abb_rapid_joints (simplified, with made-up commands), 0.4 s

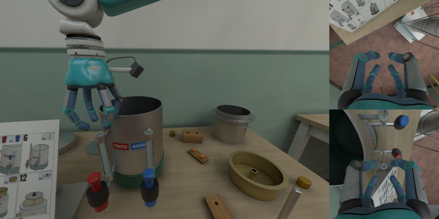R joints 104 33 -97 92 -72 69 144, 441 -50 278, -1 2 -100, -34 94 2, 44, tips 0 -29 123, 28 0 123, 0 28 123, -28 0 123. L joints 61 88 -49 125 -80 92 -42, 354 353 332, 0 -1 -100, -10 -100 1, 30, tips 0 22 123, 22 0 123, 0 -22 123, -22 0 123. Torso joints 503. Base. Camera 156 -47 396, 80 -48 -35, -51 -86 0
T_ROB_R: MoveAbsJ [103.6,32.9,-96.9,92.1,-71.9,69.0,144.3], v10, fine, tool0;
T_ROB_R: g_MoveTo 43.5;
T_ROB_R: Set_thumb [0.0,-28.6,122.7];
T_ROB_R: Set_index [28.3,0.0,123.2];
T_ROB_R: Set_middle [0.0,28.3,123.0];
T_ROB_R: Set_ring [-28.1,0.0,122.9];
T_ROB_L: MoveAbsJ [60.6,87.7,-49.1,125.5,-79.8,91.8,-42.5], v10, fine, tool0;
T_ROB_L: g_MoveTo 30.0;
T_ROB_L: Set_thumb [0.0,21.7,123.2];
T_ROB_L: Set_index [21.6,0.0,123.1];
T_ROB_L: Set_middle [0.0,-21.7,122.7];
T_ROB_L: Set_ring [-21.8,0.0,122.7];
Set_torso [502.7];
Set_base [0.0,0.0,0.0];

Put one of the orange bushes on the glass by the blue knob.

T_ROB_R: MoveAbsJ [105.2,45.8,-97.4,109.2,-73.6,67.9,146.3], v200, fine, tool0;
T_ROB_R: g_MoveTo 44.3;
T_ROB_R: Set_thumb [0.0,-28.4,122.7];
T_ROB_R: Set_index [28.4,0.0,123.2];
T_ROB_R: Set_middle [0.0,28.7,122.9];
T_ROB_L: g_MoveTo 30.4;
T_ROB_L: Set_thumb [0.0,22.2,122.7];
T_ROB_L: Set_index [21.7,0.0,123.1];
T_ROB_L: Set_ring [-21.7,0.0,122.8];
